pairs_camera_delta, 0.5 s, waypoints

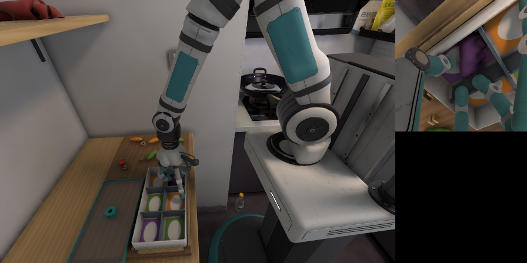R -88 165 686, 2 81 58, -100 4 -3, 32, tips 0 -24 146, 94 -30 143, 14 18 147, -14 20 145, -100 -33 140. Base. Camera 598, -3 -81 -59

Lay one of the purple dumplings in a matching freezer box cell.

position x=-6 y=-28 z=+0 rotation rx=+0.3 ry=+4.9 rz=+3.6 grip=+18 thumb thumb_x=+0 thumb_y=-7 thumb_z=+1 index index_x=+16 index_y=-6 index_z=-11 middle middle_x=+4 middle_y=+6 middle_z=+0 ring ring_x=-7 ring_y=+9 ring_z=+2 little little_x=-7 little_y=-2 little_z=-5 | base forward=+0 left=+0 turn_left=+0.0
